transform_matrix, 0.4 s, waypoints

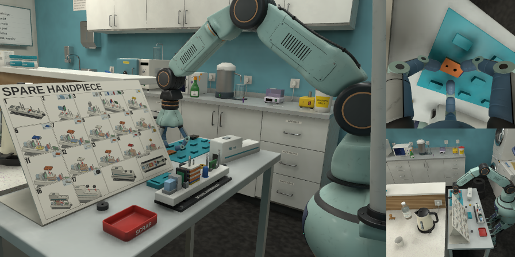R 561 -25 14, 0 0 -100, -3 -100 0, 40, tips 0 -28 133, 24 14 133, -24 14 133. Base. Camera -75 800 327, 53 -82 -22, -83 -55 4
matrix: 1.000 -0.030 0.003 0.561 -0.029 -1.000 -0.004 -0.025 0.003 0.004 -1.000 0.014; gripper: 0.040; thumb: 0.000 -0.028 0.133; index: 0.024 0.014 0.133; middle: -0.024 0.014 0.133
base: 0.000 0.000 0.000

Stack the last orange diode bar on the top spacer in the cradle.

matrix: 1.000 -0.030 -0.004 0.561 -0.030 -1.000 0.002 -0.024 -0.004 -0.002 -1.000 -0.002; middle: -0.025 0.014 0.133
